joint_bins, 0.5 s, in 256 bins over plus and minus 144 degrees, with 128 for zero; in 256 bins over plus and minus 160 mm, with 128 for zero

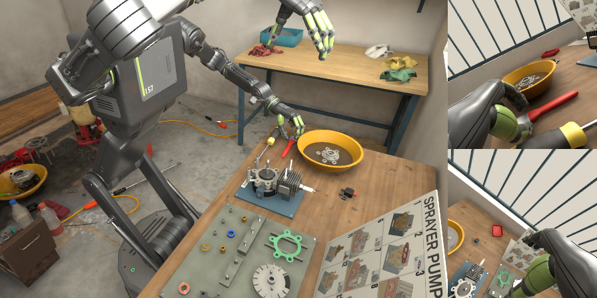R joints 121 13 -80 81 -97 97 -113, 496 6 1285, 0 0 -100, 100 0 0, 96, tips 15 -12 123, 21 106 124, 4 106 125, -13 107 122, -28 104 102. L joints -23 56 -1 111 43 -14 23, 433 330 845, 41 -29 -86, -90 5 -44, 27, tips 15 -25 125, 23 -67 125, 6 -67 125, -10 -40 66, -21 -39 60. Torso joints 449. Base. Camera 662 -599 1476, -40 69 -60, 87 49 -2

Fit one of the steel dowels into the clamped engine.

128 128 128 128 128 128 128 255 128 128 128 128 128 128 128 128 128 128 128 128 128 128 128 129 148 126 131 147 130 124 69 128 127 128 128 128 128 128 128 128 128 128 128 128 128 128 129 128 128 128
